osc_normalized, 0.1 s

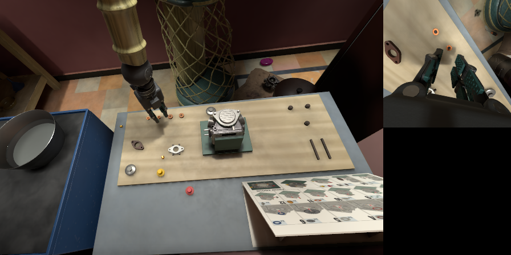R 375 -682 76, 0 0 -100, 21 98 0, 30. Camera 785 -843 670, -39 29 -87, 74 67 -10

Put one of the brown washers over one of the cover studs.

[-0.007, -0.005, -0.027, -0.002, 0.006, -0.022, 0.46]
